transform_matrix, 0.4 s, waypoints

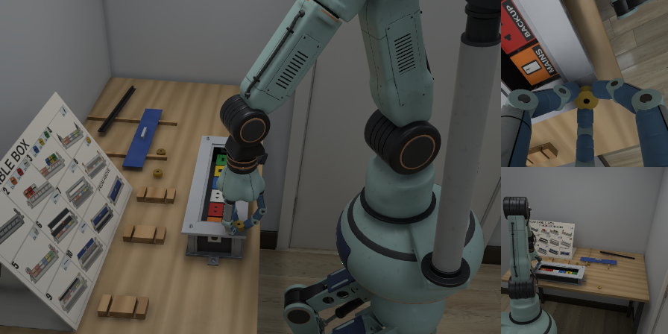R 292 116 896, 0 0 -100, -56 83 0, 17, tips 0 -14 146, 15 8 146, -16 10 146. Base. Camera 281 896 1620, -1 -80 -59, -100 -3 6
matrix: -0.827 -0.562 0.003 0.292 -0.562 0.827 0.001 0.116 -0.003 -0.001 -1.000 0.896; gripper: 0.017; thumb: 0.000 -0.014 0.146; index: 0.015 0.008 0.146; middle: -0.016 0.010 0.146
base: 0.000 0.000 0.000

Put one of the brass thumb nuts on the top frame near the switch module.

matrix: -0.939 0.343 -0.003 0.290 0.343 0.939 0.000 0.116 0.003 -0.001 -1.000 0.895; gripper: 0.003; thumb: -0.001 0.000 0.139; index: -0.005 0.001 0.135; middle: 0.005 -0.003 0.134
